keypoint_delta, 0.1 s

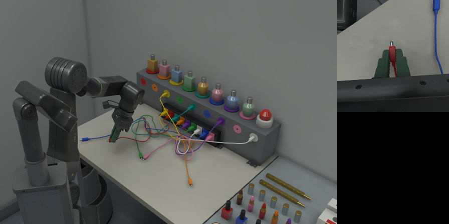R -209 1005 1304, -39 91 -14, -33 0 94, 11. Base. Camera 1068, 1 55 83, 100 -2 0

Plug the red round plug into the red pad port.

R515449526491500518502500499 B500500500
